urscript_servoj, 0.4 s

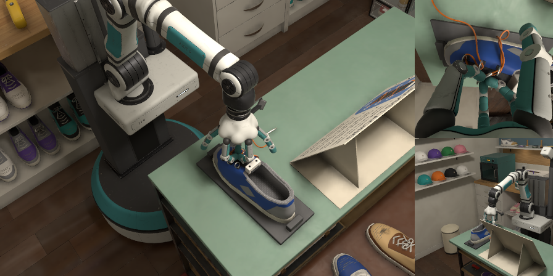R joints -5 10 92 -11 72 54, 595 6 108, 12 -17 -98, 68 -70 21, 4, tips 0 -9 133, 93 -30 143, 6 8 134, -7 8 134, -94 -31 143. Torso joints 454. Base. Camera 1087 -420 1114, -48 33 -81, 66 75 -8
servoj([-0.0938, 0.1802, 1.6000, -0.1879, 1.2566, 0.9416])
rq_move(249)
set_thumb([0.000, -0.009, 0.133])
set_index([0.093, -0.030, 0.143])
set_middle([0.006, 0.008, 0.134])
set_ring([-0.007, 0.008, 0.134])
set_little([-0.094, -0.031, 0.143])
set_torso([0.454])
set_base([0.000, 0.000, 0.0000])

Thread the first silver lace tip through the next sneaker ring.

servoj([-0.1049, 0.1322, 1.6672, -0.2766, 1.1880, 0.8352])
rq_move(254)
set_thumb([0.000, -0.005, 0.130])
set_index([0.094, -0.031, 0.143])
set_middle([0.004, 0.004, 0.130])
set_ring([-0.002, 0.003, 0.130])
set_little([-0.093, -0.031, 0.143])
